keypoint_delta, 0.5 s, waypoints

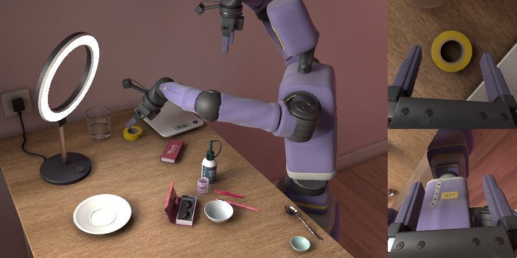R 125 538 1339, 0 100 0, 26 0 97, 68. L -164 791 1291, -58 79 22, 35 0 94, 68. Camera 859, 2 54 84, 100 -4 0

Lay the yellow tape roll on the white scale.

R500500500500500500500500500 L494548504
